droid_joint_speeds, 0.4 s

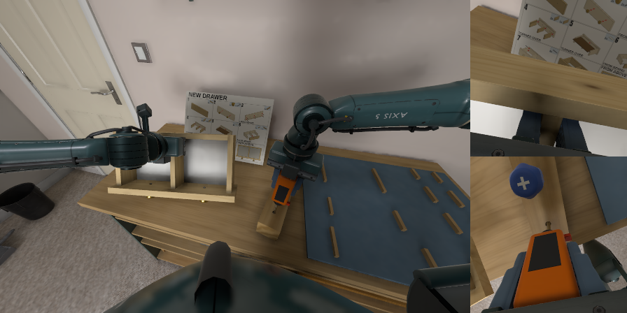R joints 111 47 -111 123 -78 76 103, 367 -162 200, -3 5 -100, -54 -84 -2, 42. L joints 98 49 -107 125 31 -62 86, 533 138 240, 82 -16 -55, -18 -98 1, 14. Torso joints 465. Base. Head -5 42. Camera 114 -7 550, 74 -7 -67, -9 -100 0

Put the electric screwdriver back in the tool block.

[-0.14, -0.04, -0.12, -0.01, -0.19, -0.15, 0.04, 0.71, 0.00, 0.00, 0.00, 0.00, 0.00, 0.00, 0.00, 1.00, -0.001, 0.000, 0.000, 0.000, 0.00, 0.00]
